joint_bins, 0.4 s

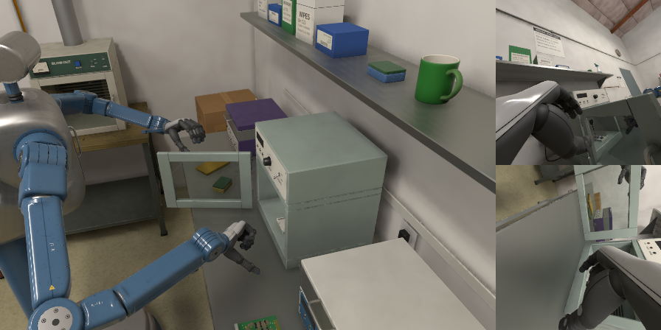R joints -27 59 16 116 -107 37 106, 612 -527 78, 62 -26 -74, 40 92 1, 82, tips 21 -4 177, 22 137 178, 9 62 105, -14 57 94, -31 56 84. L joints 57 58 -79 111 16 23 68, 643 42 269, 10 -86 -50, -40 43 -81, 56, tips 22 -28 177, 30 -105 178, 6 -106 178, -18 -106 173, -39 -108 155. Torso joints 479. Camera 132 -1372 1051, 42 74 -52, 86 -51 -4

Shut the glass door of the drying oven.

98 119 171 109 172 139 81 155 128 128 128 128 128 128 128 128 128 128 128 128 128 128 128 152 127 104 131 91 138 126 104 128 128 128 128 128 128 128 128 128 128 128 128 128 128 128 128
